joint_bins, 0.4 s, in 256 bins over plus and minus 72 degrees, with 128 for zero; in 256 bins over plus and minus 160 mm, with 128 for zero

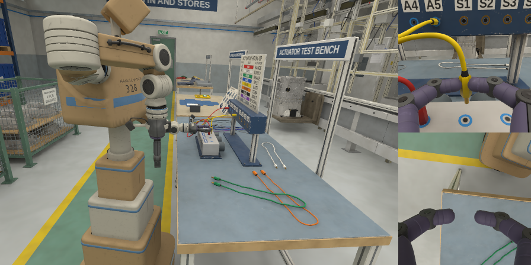R joints 113 60 -109 129 -84 8 51, 297 -356 240, 1 0 -100, -29 96 0, 22, tips 0 -20 130, 0 19 131. L joints -21 6 -6 100 20 10 98, 429 350 149, 98 21 0, 21 -98 1, 6, tips 0 12 129, 0 -11 130. Torso joints 595. Base. Camera 479 -947 550, -9 94 -32, 99 12 5

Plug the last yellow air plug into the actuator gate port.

128 128 128 128 128 128 128 45 128 128 128 128 128 128 128 127 128 123 128 134 128 0 128 132 130 128 123 132 128 128 128 128
